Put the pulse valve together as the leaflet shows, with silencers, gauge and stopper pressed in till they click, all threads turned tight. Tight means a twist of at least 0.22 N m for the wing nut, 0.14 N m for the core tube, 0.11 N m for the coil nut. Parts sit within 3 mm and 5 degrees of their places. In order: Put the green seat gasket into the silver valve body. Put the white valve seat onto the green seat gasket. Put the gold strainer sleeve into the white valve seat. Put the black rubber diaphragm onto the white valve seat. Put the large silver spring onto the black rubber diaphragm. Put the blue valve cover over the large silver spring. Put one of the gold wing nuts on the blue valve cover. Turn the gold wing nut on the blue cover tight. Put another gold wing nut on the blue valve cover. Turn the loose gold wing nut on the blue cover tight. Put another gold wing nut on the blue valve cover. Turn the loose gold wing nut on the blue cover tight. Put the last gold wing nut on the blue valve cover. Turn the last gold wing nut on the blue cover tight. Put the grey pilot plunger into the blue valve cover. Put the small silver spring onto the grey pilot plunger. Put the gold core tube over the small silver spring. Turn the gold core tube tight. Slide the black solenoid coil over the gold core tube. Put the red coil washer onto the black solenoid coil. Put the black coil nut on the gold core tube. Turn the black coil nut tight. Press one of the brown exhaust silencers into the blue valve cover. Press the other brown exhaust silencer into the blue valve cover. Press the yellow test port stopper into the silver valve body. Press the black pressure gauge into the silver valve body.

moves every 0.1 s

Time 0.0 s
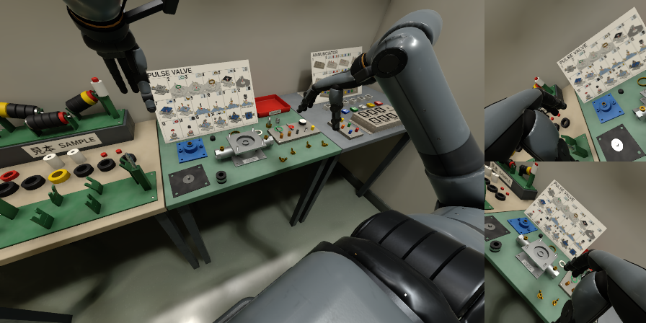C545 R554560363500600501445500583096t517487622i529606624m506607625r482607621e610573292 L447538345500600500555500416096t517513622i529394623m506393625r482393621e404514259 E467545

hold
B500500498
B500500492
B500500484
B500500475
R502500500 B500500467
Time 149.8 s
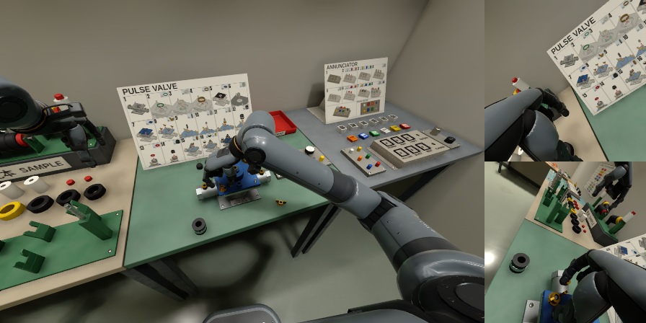C545 R484603336499600501401499512019t517522624i526573624m506543572r487540564e584590303 L403573337500600500540500408046t517496624i527411625m506456575r487460566e377525233 E492545

R500501497501508500500
R500500499m500500501
Rr500500501
hold
R500500499
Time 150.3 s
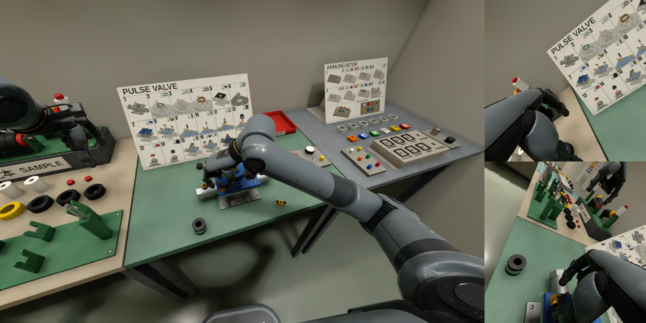C545 R484603335499600502402499519018t517522624i526571625m506543574r487540567e584591302 L403573337500600500540500408046t517496624i527411625m506456575r487460566e377525233 E492545

R499500495
R496500490499500499500
R492500488
R488500488
R481500493t502501500
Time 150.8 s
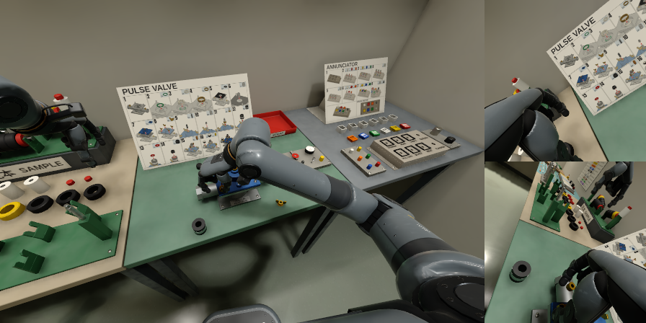C545 R480603331500600501402500519021t515520624i526571625m506543575r487540567e582592302 L403573337500600500540500408046t517496624i527411625m506456575r487460566e377525233 E492545

R477500501
R482500513t503504500
R491500521
R504500522t500506499
R516500519t498505499
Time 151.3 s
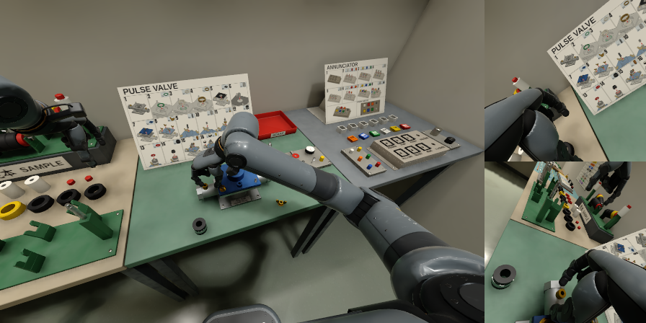C545 R476603338500600500402500519016t520525623i526571625m506543575r487540567e576590307 L403573338500600500540500408046t517496624i527411625m506456575r487460566e377525233 E492545

R524501509
R525501497t496498500
R519501485t497495500
R510501478t498493501
R496501477t500493501
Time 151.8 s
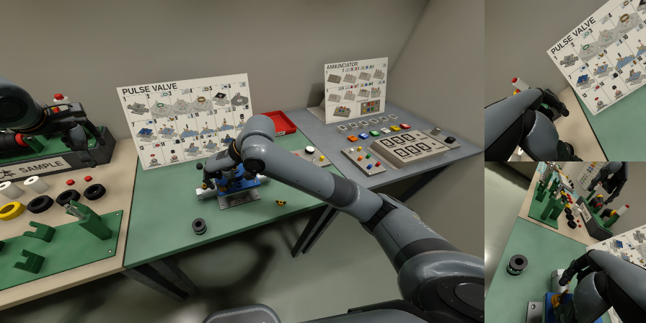C545 R484603334500600501402500519016t514524623i526571625m506543575r487540567e584591302 L403573337500600500540500408046t517496624i527411625m506456575r487460566e377525233 E492545

R485500481t501494501
R478500491t502497501
R476500503t503500500
R482500514t503503500
R491500521t503505500
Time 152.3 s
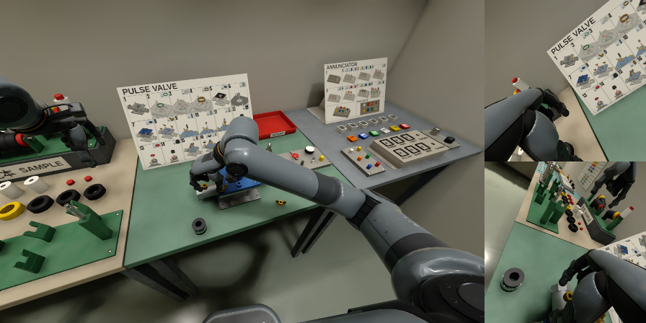C545 R474603334501600500402501519024t519516624i526571625m506543575r487540567e577591306 L403573337500600500540500408046t517496624i527411625m506456575r487460566e377525233 E492545

R504500522t501507500
R515500520t498507499
R523501511
R526501501t495501499
R521502488t495496500
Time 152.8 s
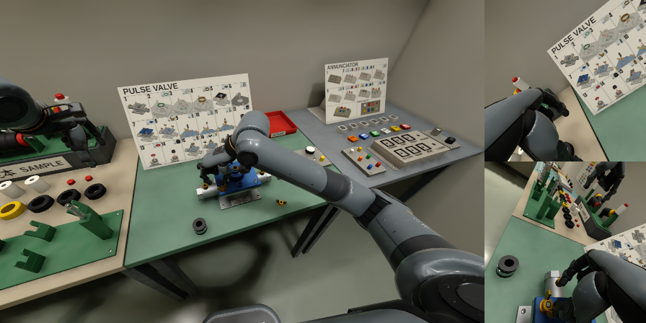C545 R482603339500600501402500519011t517529622i526571625m506543575r487540567e581590304 L403573337500600500540500408046t517496624i527411625m506456575r487460566e377525233 E492545

R513502479t496493501
R499501477t498493502
R487500480t501494502
R478500489t502496501
R476500501t504499500
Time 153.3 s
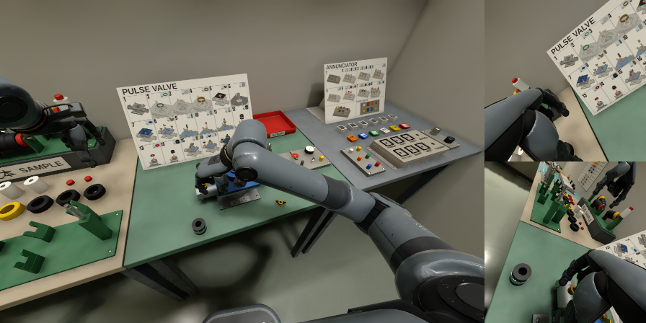C545 R478604331501600501402500519024t514517624i526571625m506543575r487540567e581591303 L403573337500600500540500408046t517496624i527411625m506456575r487460566e377525233 E492545

R482500513t504502500
R490500520t503505500
R502500523t501507499
R514500522t497507499
R522501513t496506499
